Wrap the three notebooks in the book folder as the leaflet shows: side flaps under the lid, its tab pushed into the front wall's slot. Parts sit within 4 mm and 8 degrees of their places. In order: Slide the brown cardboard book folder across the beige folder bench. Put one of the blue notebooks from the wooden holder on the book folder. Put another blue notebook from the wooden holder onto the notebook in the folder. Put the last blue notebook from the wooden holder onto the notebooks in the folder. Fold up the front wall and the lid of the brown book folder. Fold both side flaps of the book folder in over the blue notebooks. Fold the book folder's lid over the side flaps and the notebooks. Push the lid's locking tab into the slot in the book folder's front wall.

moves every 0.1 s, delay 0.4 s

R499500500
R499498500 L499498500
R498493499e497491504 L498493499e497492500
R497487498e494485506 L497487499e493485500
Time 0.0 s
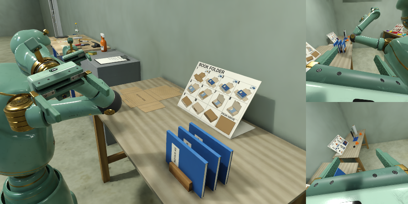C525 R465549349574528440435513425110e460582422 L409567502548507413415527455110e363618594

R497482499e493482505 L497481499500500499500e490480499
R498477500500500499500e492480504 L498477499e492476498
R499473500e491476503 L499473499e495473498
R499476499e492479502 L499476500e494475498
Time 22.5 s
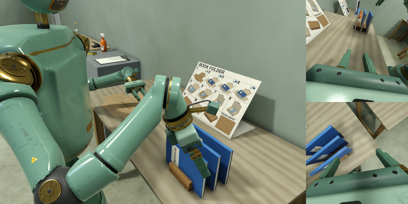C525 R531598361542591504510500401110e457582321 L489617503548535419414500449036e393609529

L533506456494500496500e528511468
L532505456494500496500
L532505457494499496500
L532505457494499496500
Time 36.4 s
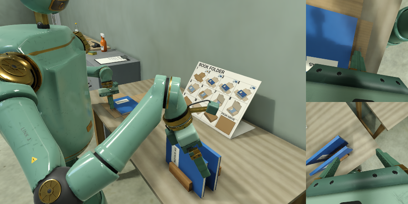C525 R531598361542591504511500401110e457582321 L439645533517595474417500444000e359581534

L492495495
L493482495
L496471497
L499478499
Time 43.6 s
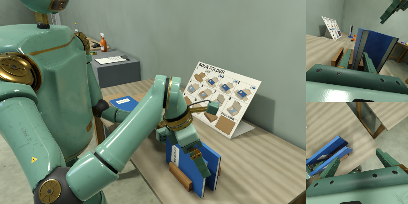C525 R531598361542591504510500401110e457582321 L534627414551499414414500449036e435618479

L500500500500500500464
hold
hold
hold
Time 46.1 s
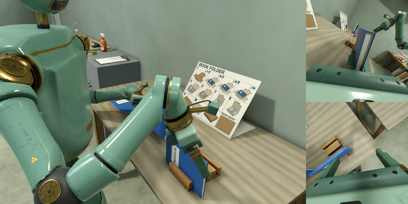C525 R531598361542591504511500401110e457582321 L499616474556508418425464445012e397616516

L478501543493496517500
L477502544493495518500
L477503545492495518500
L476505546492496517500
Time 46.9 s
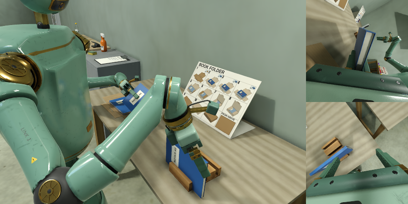C525 R531598361542591504511500401110e457582321 L480618510558521422462422451012e379603530

L474510550493496517500
L474510550493495517500
L474509547493495517500
L478507539494496514500
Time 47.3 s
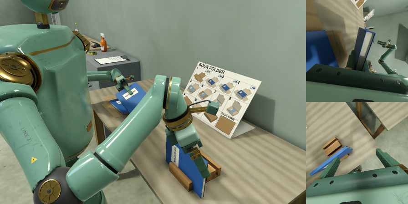C525 R531598361542591504511500401110e457582321 L469621530556529423487410458012e375594538

L485505529496498510500
L492502516498499506500
hold
hold
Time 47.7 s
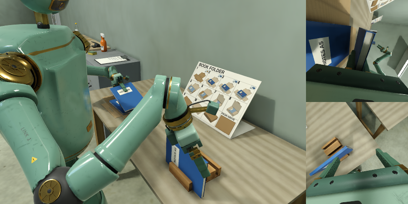C525 R531598361542591504511500401110e457582321 L458626550553534422513406468012e376584547

hold
hold
L500504497
L500509494500499499515
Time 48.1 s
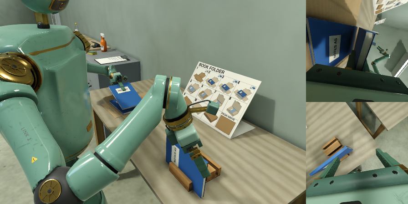C525 R531598361542591504511500401110e457582321 L455627555551536422521407470012e378580551

L500509495500499499504
L500504498501500500520
L500497500505501504500
L500491501511501507519
L498490503513501509500e489485502
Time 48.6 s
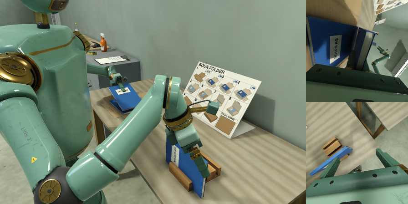C525 R531598361542591504511500401110e457582321 L455629554552536423520407470012e378581550

L495493507513501508504e492487502
L492498512508500505500
L490503515503500502500
L489508516
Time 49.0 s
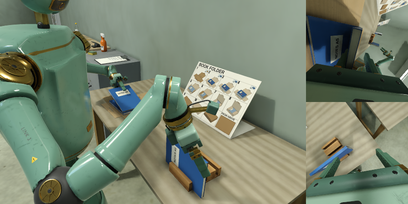C525 R531598361542591504511500401110e457582321 L455628554550545426525411463046e376579550

L489509516
L490510515
L490511514
L491512513
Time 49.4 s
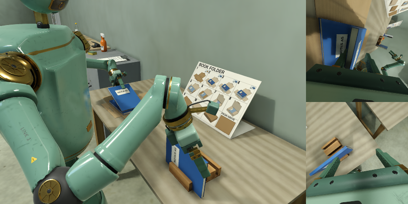C525 R531598361542591504511500401110e457582321 L452628558545558432532418452050e374575551

L492511512
L494508509
L495506508
L493503511
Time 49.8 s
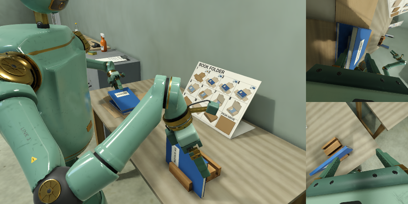C525 R531598361542591504511500401110e457582321 L448631564545557431531418452050e377574553

L491500514
L493500510
hold
hold
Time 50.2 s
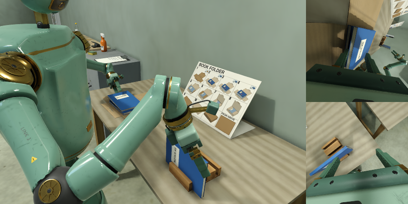C525 R531598361542591504511500401110e457582321 L445636569545557431531418452050e380575555

hold
hold
L502499496
L504499491500499500500
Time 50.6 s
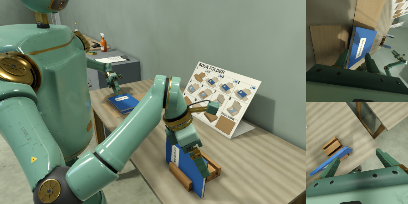C525 R531598361542591504511500401110e457582321 L443637573545557432531418452050e382573556

L504499489
L504499489
L505499489
L505499490500499500500
L503499493
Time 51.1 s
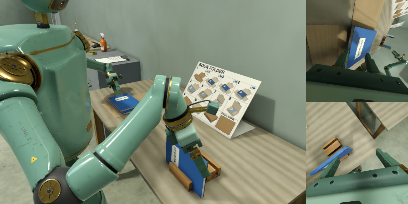C525 R531598361542591504511500401110e457582321 L444636571545557432532418452050e380574555

hold
hold
hold
hold
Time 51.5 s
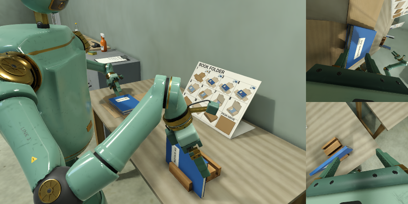C525 R531598361542591504511500401110e457582321 L446636567546558432532418452050e377575553

L500487500501502496486
L501474498502503491500e489498495
L506469487503504487500e484508486
L512470474503505484500e483514481
L518479462503506484500e486518479
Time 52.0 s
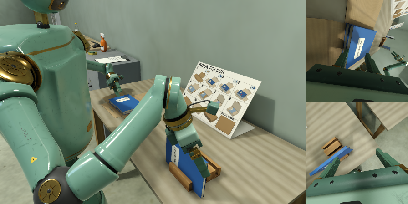C525 R531598361542591504511500401110e457582321 L446636566546557432532418452050e377575553

L522489454503506484500
L524493451503505484500
L523493450503505485500
L523493450503505485500
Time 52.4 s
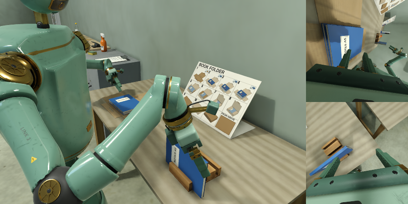C525 R531597361542591504511500401110e457582321 L449623559552551432512417446036e371577548

L523494450503505485500
L523494450503505484500
L523495449503505484500
L523496449503505485500
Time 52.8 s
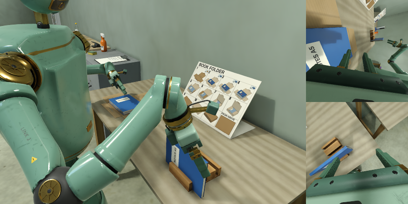C525 R531598361542591504511500401110e457582321 L459620538557543430490420441036e367586538

L522497449503505485500
L522498449504505485500
L522499450504505485500
L522500450503505485500
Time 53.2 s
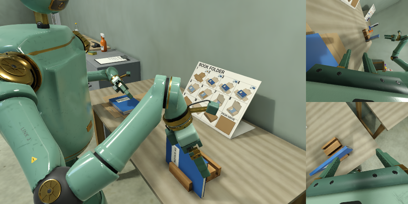C525 R531598361542591504510500401110e457582321 L470618517561534428468428439036e369595530

L522501450503505486500
L521502450504505486500
L521503450504505485500e521519477
L521505450503505485500
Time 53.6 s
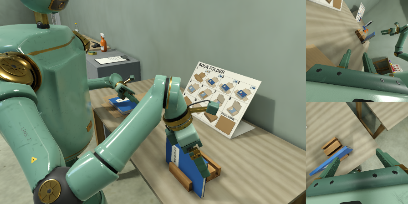C525 R531598361542591504510500401110e457582321 L479618496562525425449441438036e373604522

L521506449503505486500
L521507450504504486500
L521507450504504486500
L520507450504505486500e528512475
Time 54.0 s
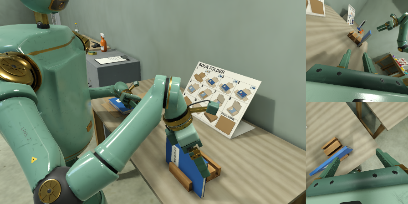C525 R531598361542591504510500401110e457582321 L488619477561517422435455439036e382612514

L520508450504505486500
L520508450504505487500
L519508452504505487500
L515507460503504489500
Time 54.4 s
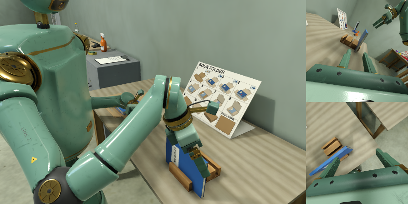C525 R531598361542591504510500401110e457582321 L499622453558507419422475443036e393618504

L511505471502503492500
L506503485502501496500
L501501495
hold
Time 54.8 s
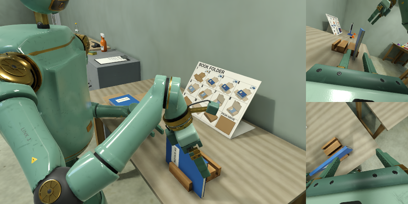C525 R531598361542591504510500401110e457582321 L507625433552501415415494448036e406622494

hold
hold
L507500488e508500489
L514500475e516499480
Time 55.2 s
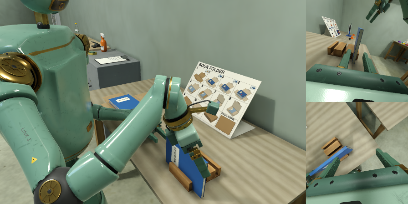C525 R531598361542591504511500401110e457582321 L510626427551500414414500449036e411622491

L518499467e522498480
L519499465e526498488
L519500465e530497492
L518500466e529495490
L514500474e523495491
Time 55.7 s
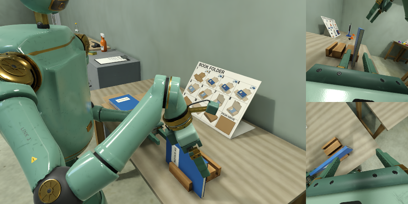C525 R531597361542591504511500401110e457582321 L512626424551500414414500449036e414622486

L509500483e517496496
L504500492e510498500
Le504500500
L500500500500501500500
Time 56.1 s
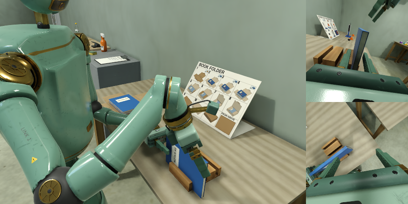C525 R531598361542591504511500401110e457582321 L521626407551499414414499449036e426620481

L500500500500501500464
hold
hold
L499499500500500500500
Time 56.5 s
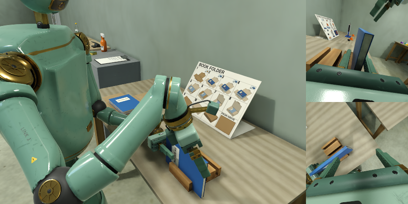C525 R531598361542591504511500401110e457582321 L524626402551500414414499449036e430619481

hold
hold
L499499500
hold
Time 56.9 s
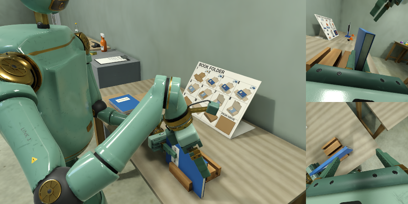C525 R531598361542591504511500401110e457582321 L524627402551500414414500449012e431619481

L498499500
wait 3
L492494511
L485490525
L477488537
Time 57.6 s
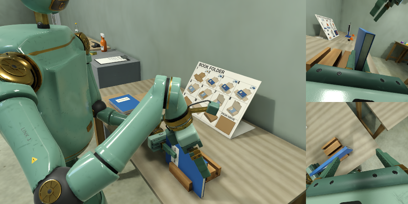C525 R531598361542591504511500401110e457582321 L524627402551500414414500449012e430620481

L474488544e470505534
L472488547e468502535
L472488548e468498536
L472488548e468495535
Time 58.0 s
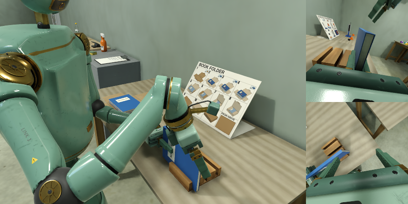C525 R531598361542591504511500401110e457582321 L520624409551501414414500449012e427621486

L472489548498500500500
L474491548497499504500
L477493548496498509500
L481495546494497513500
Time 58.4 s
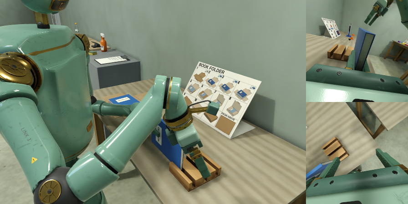C525 R531598361542591504511500401110e457582321 L508620430551501414414500449012e413622501

L484496544493496515500
L485497543492496517500
L485497543492496517500e476485516
L485497543493496517500e476484515
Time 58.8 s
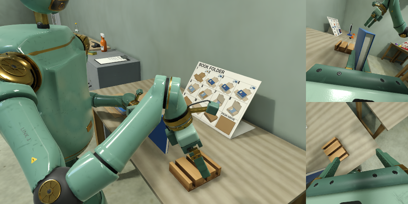C525 R531598361542591505511500401110e457582321 L497617450552502415415490448012e399617515

L485498543493495518500
L484498543493495518500
L484499544492496517500
L484500545492496517500
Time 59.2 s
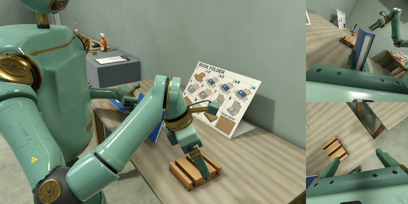C525 R531598361542591505511500401110e457582321 L490616468556507417424464445012e388610524

L484501546493495517500
L483501547493495517500
L482502548493495518500
L482504549493496518500
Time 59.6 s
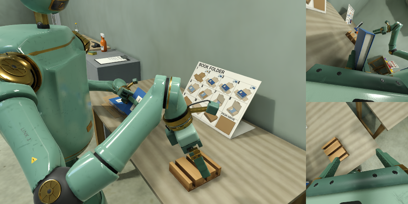C525 R531598361542591504511500401110e457582321 L483615484558513419438443446012e379602531

L481505549493496517500
L481505551493495517500
L480505552493495518500
L480506552492495518500
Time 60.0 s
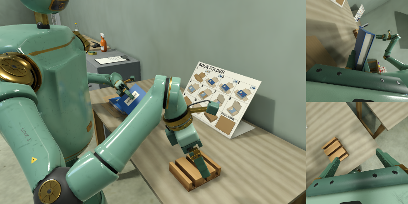C525 R531598361542591504511500401110e457582321 L474617506558522422463422450012e372592538

L480507552493495517500
L480507553493495517500e508489512
L480507551493495517500e511494511
L484505542495496514500e511493511
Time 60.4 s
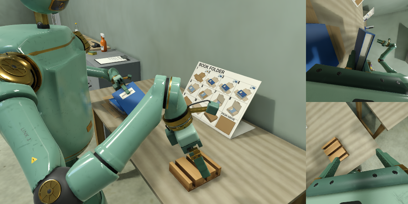C525 R531598361542591504511500401110e457582321 L466619528556529422488410458012e370582545

L488503531497497510500e510495509
L494500517498498505500e506499504
L498499506
hold
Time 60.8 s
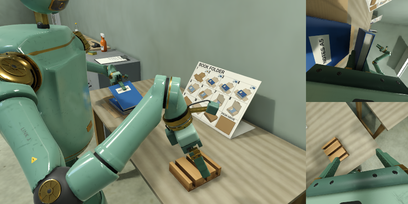C525 R531598361542591504511500401110e457582321 L457623549553535423514406468012e373576550

hold
L500499500499500499500
hold
hold
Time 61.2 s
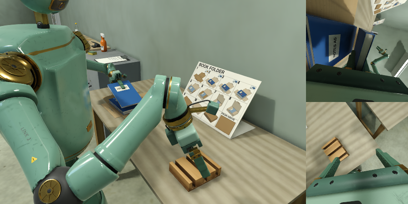C525 R531598361542591504511500401110e457582321 L455623555552537423521407470012e376574553

hold
hold
hold
L500500500
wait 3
L501504497
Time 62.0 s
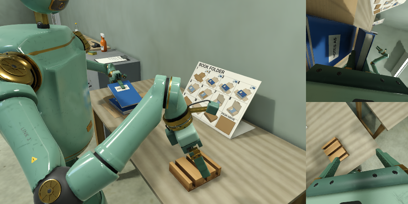C525 R531598361542591504511500401110e457582321 L455623555552536423520407470012e376575553

L502510496500499500515
L501509497500499500504
L500505499501500500504
L500497499506500504500
L500491500511501507514e491490500
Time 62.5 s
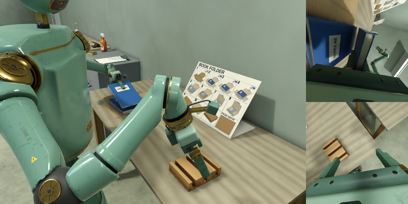C525 R531598361542591504511500401110e457582321 L455624554552536423520407470012e376575553

L498490503513501509500e490492498
L495493507512500509504e492494498
L492499512508500505500e496499498
L490504515e501506498
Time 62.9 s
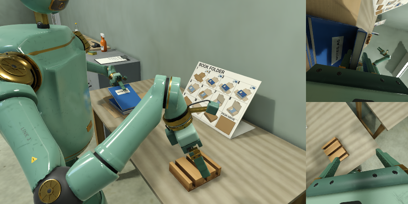C525 R531598361542591504511500401110e457582321 L456626554552540424522408467032e376576552

L490507516e504509498
L489508515e505508499
L489510514500500501500e506504502
L490512514e507501504
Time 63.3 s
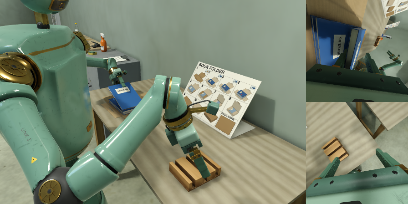C525 R531598361542591504511500401110e457582321 L454624556546557432532418453050e372573551

L491512513
L492510512
L493508510
L494506509
